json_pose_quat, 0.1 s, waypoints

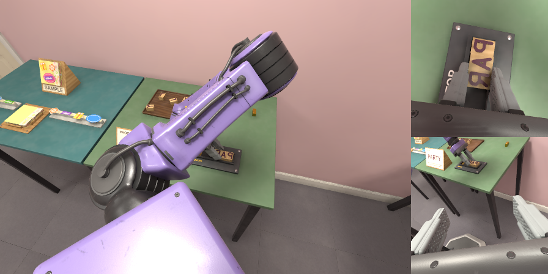R 335 -187 1110, 13 90 -43, 98 -17 -6, 94. L 359 371 879, 39 -44 -81, -75 -67 0, 33. Base. Head 56 52. Camera 92 62 1493, 35 51 -79, 83 -56 0
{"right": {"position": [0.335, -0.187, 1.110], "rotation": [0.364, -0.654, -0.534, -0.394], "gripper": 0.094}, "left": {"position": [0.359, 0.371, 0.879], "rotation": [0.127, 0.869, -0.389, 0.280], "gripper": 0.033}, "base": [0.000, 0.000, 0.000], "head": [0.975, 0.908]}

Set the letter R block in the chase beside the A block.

{"left": {"position": [0.360, 0.370, 0.877], "rotation": [0.122, 0.870, -0.386, 0.281], "gripper": 0.047}, "head": [0.974, 0.908]}
